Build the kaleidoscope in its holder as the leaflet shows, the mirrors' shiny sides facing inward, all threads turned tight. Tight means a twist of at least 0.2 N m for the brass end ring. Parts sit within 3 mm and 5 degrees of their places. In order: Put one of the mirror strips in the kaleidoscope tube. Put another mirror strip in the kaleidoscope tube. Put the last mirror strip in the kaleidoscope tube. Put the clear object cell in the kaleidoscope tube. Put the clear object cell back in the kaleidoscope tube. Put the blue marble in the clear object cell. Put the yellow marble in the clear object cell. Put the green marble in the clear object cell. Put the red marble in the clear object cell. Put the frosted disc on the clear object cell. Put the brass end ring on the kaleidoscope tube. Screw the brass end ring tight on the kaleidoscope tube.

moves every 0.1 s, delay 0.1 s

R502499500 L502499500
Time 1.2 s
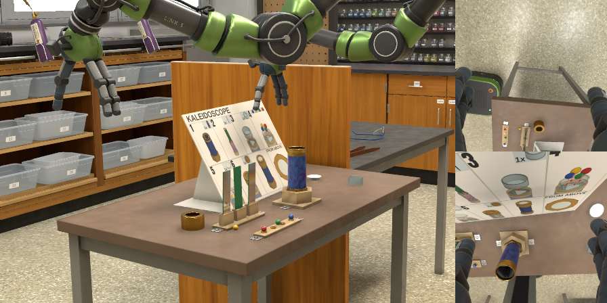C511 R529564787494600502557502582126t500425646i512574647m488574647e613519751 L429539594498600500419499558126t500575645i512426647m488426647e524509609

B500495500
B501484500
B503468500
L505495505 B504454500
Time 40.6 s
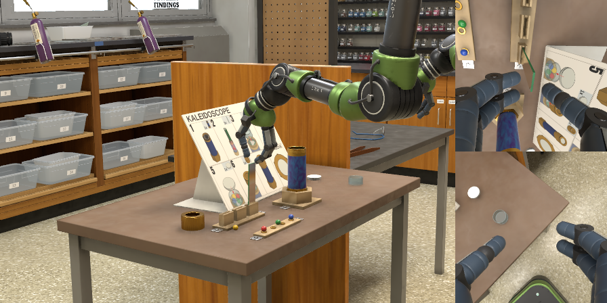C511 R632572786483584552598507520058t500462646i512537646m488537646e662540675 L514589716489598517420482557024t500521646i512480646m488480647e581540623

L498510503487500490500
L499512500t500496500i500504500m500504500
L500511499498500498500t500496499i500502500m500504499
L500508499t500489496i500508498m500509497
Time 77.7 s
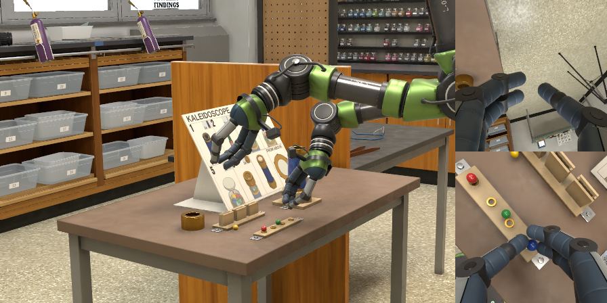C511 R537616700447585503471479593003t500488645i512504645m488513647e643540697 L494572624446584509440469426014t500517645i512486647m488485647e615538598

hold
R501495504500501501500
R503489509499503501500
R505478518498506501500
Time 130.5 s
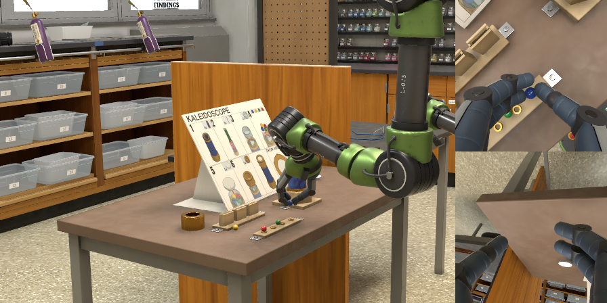C511 R633606786483584552432528433052t500465645i512534646m488534646e674575672 L538615702477586546597521511004t500512646i512495646m488488647e589578610

L504482519503501496500
L505473528504502495500
L507464538504502494500
L508459544504502494500
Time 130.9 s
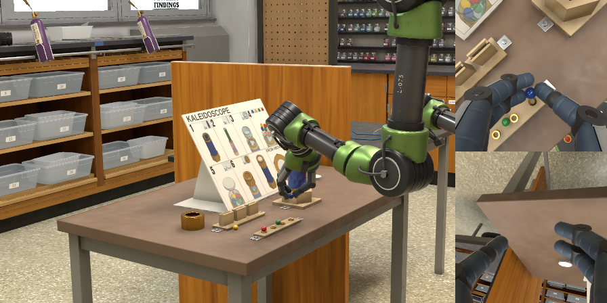C511 R633606786483584552432528433052t500465645i512534646m488534646e674575671 L539611707480585548598517511004t500512646i512495646m488488647e586578613

L509456548504501494500
L509454548505501494500
L510454548505501494500
L509456548504502494500
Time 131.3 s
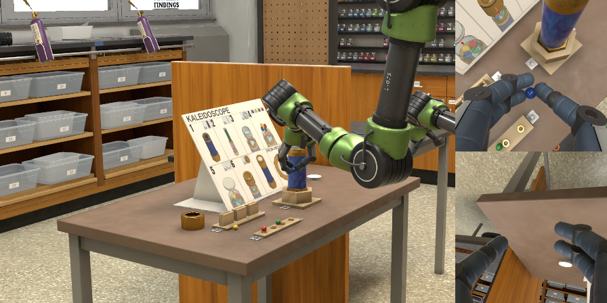C511 R633606786483584552432528433052t500465645i512534646m488534646e674575671 L542596723487584552599509510004t500512646i512495646m488488647e578576625

L509461546504502495500
L508468543503501496500
L507479536503500497500
L506488527502500497500
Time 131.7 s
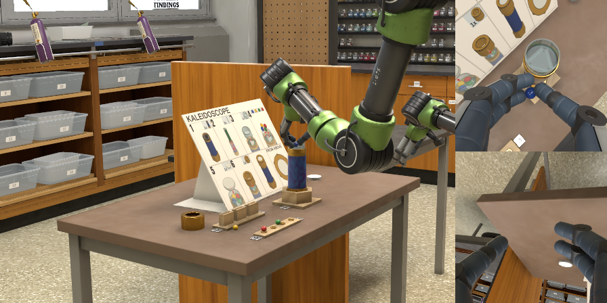C511 R633606786483584552432528433052t500465645i512534646m488534646e674575671 L545583740493583556600503508004t500512646i512495646m488488647e572571639

L504497516
L502501508
hold
R500499499
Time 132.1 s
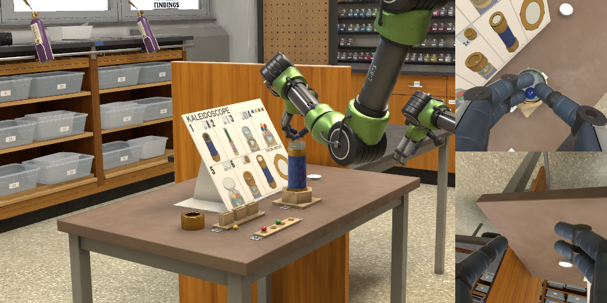C511 R633606786483584552432528433052t500465645i512534646m488534646e674575671 L546580748495582557600500508004t500512646i512495646m488488647e570569645

hold
hold
Lt500499499m500503499
Lt500499500m500501500
Lt500501500i500498500m500498500
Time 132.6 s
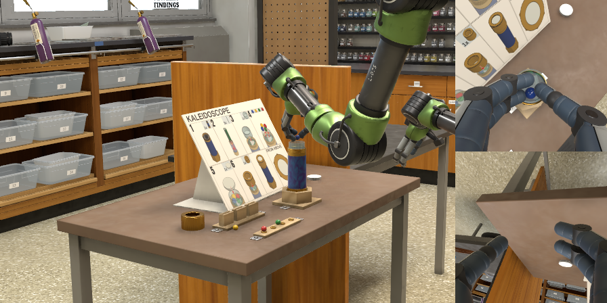C511 R633606786483584552432528433052t500465645i512534646m488534646e674575671 L546580748495582557600500508004t500513645i512495646m488488647e570569645

Lt500503500i500497500m500497500
Lt500504500i500495500m500496500
Lt500505500i500491501m500495500
Lt500503500i500492501m500498500
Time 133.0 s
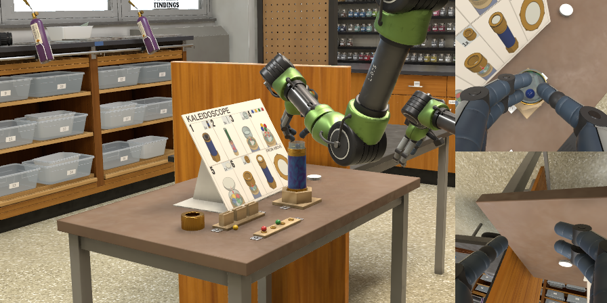C511 R633606786483584552432528433052t500465645i512534646m488534646e674575671 L546580748495582557600500508011t500516646i512491646m488484647e570569645

Li500494501
Li500497500m500501499
Li500498500
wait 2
L500498498t500501500i500498500m500499500
L499496496500499500500
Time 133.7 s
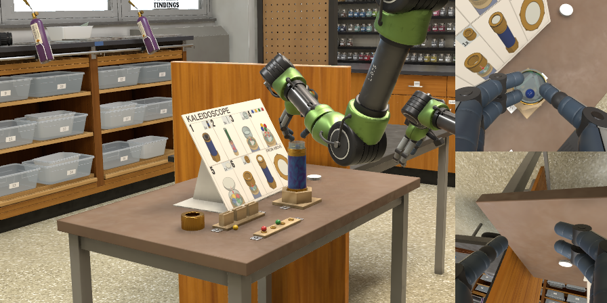C511 R633606786483584552432528433052t500465645i512534646m488534646e674575671 L546580748495582557600500508018t500518646i512483647m488483646e570569645

L495494490499496501500i500499500
L491495482497492501500m500499500
L485501472496486501500
L480509463496482499500
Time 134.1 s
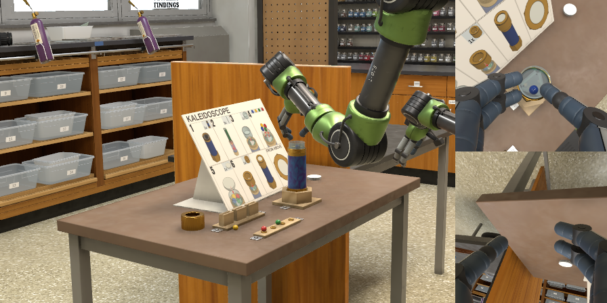C511 R633606786483584552432528433052t500465645i512534646m488534646e674575671 L545579745492582556599501512020t500519646i512482647m488483647e570569643

L475519455497478498500
L473527451498476497500
L471532449499475496500
L471535449500474495500
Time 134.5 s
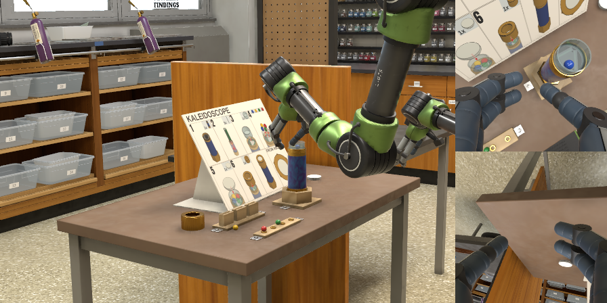C511 R633606786483584552432528433052t500465645i512534646m488534646e674575671 L536585731481585549593500536020t500519646i512482647m488482647e574574632

L470536449501474495500
L471536448502474495500
L471536448504474495500
L471536448504474495500
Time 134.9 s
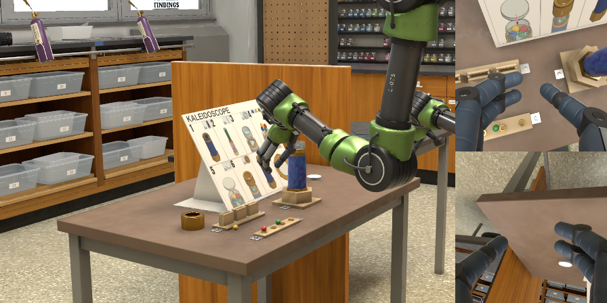C511 R633606786483584552432528433052t500465645i512534646m488534646e674575671 L526597714473586543578494562020t500519646i512482647m488482647e582577618

L471536448505475495500
L471536449505475496500
L474533453505477496500
L477528460504480497500
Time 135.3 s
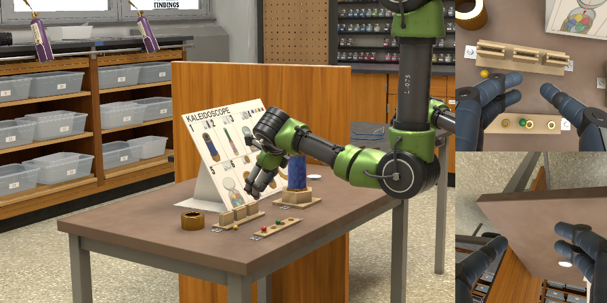C511 R633606786483584552432528433052t500465645i512534646m488534646e674575672 L515610696467586539555485582020t500519646i512482647m488482647e591578608

L483521470503485498500
L489515479502490499500
L494507488501494500500
hold
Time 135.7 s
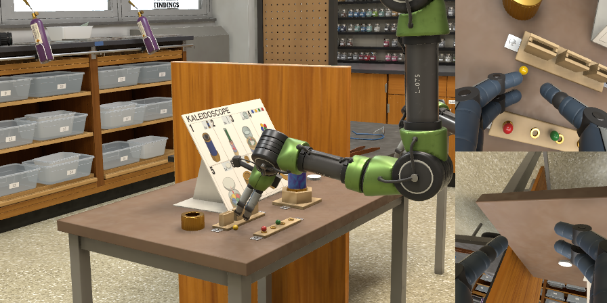C511 R633606786483584552432528433052t500465645i512534646m488534646e674575672 L508618685462586535538479590020t500519646i512482647m488482647e597578605

L500500498
hold
hold
L499501501497500497500
L497502503494500492500
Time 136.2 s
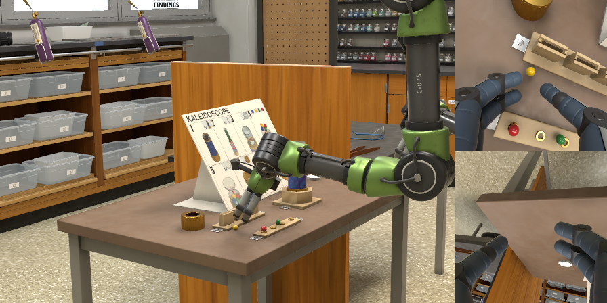C511 R633606786483584552432528433052t500465645i512534646m488534646e674575672 L507619683461585535535479591020t500519646i512482647m488482647e597578604

L493505506487500485500
L491508509482500479500
L489510510478500476500
L489511510479500476500
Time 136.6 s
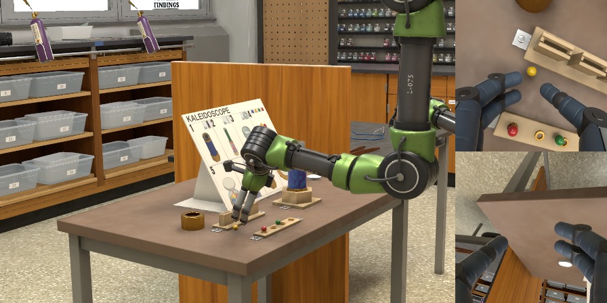C511 R633606786483584552432528433052t500465645i512534646m488534646e674575672 L506621685474594524533486593020t500519646i512482647m488482647e588578610

L492512507483500481500
L495513504488500487500
L499511501
L500508500t500495500i500504500m500504500
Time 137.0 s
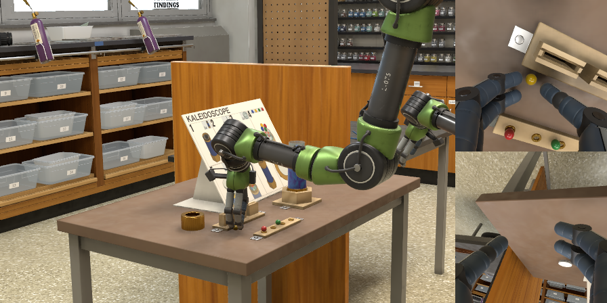C511 R632606786484584552432528433052t500465645i512534646m488534646e674575671 L503626687498600502531498595020t500519646i512482647m488482647e571575621

Li500505500m500505500
Lt500495500i500505500m500505500
Lt500494500i500505500m500505500
Lt500494500i500505500m500505500
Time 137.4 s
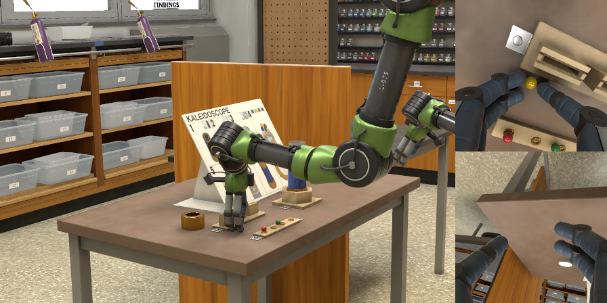C511 R633606786483584552432528433052t500465645i512534646m488534646e674575671 L503627688500600500531500595012t500515646i512486647m488486647e569575622

Lt500494500i500505500m500505500
Lt500500499i500500499m500505500
Li500500499m500505500
Lt500496499i500504499m500501500
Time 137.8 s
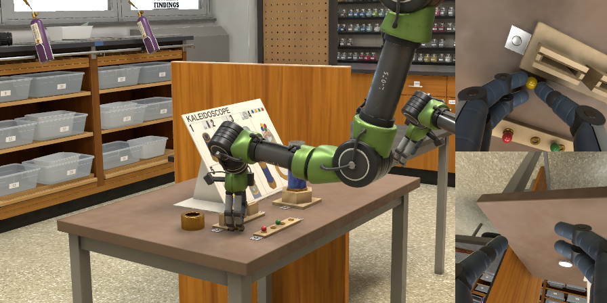C511 R633606786483584552432528433052t500465645i512534646m488534646e674575671 L503627688500600501531500595006t500513646i512488648m488491647e569575623

Lt500492498i500506499m500502499
Lt500489497i500509498m500503498
Lt500489496i500509497m500504497
Lt500491496
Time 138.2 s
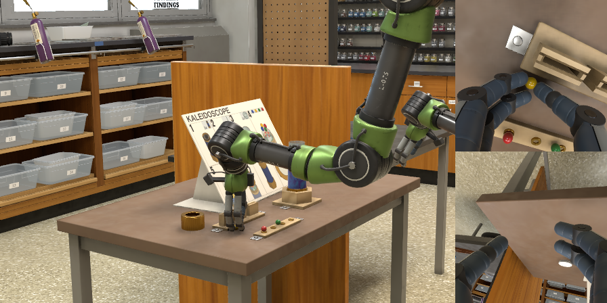C511 R633606786483584552432528433052t500465645i512534646m488534646e674575672 L503627688500600500531500595003t500511646i512488647m488494646e569575622

L501498498m500502499
L501492498
L501483499
L500475499t500493497i500512495
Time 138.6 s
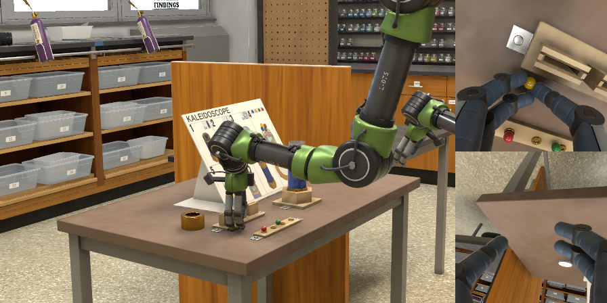C511 R633606786483584552432528433052t500465645i512534646m488534646e674575672 L503627687500600500531500595000t500509645i512487648m488497644e570575622

L501475500
L501481499
L501489500
hold
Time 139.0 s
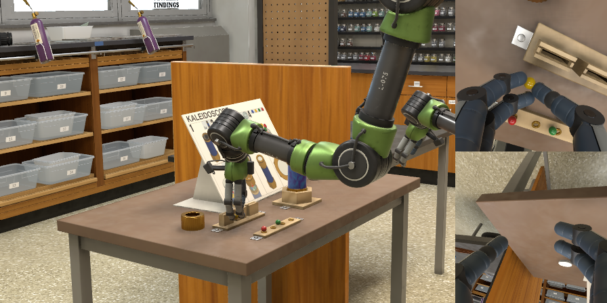C511 R633606786483584552432528433052t500465645i512534646m488534646e674575671 L503619687499600500531500595000t500509645i512487648m488498644e569575623

hold
hold
L504496504502502500500
L508491510505505502500
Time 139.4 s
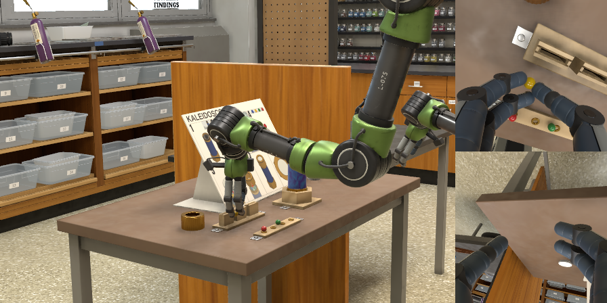C511 R633606786483584552432528433052t500465645i512534646m488534646e674575671 L503618687500600500531500595000t500509645i512487648m488498644e569575623

L516483521510510504500
L524476530513514507500
L531470540516518509500
L535465546516521510500t500494498
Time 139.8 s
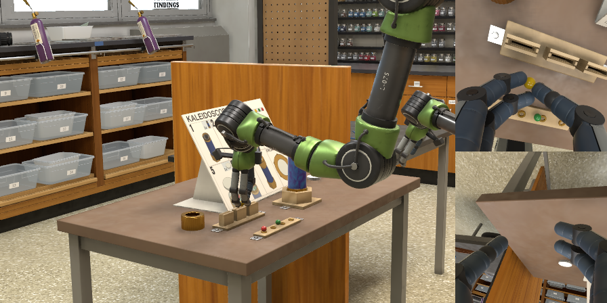C511 R633606786483584552432528433052t500465645i512534646m488534646e674575671 L509612695495599512543491590000t500509645i512487648m488498644e571575622

L536463550515522510500
L537463551513523511500
L537463551512522511500
L537463551511522512500
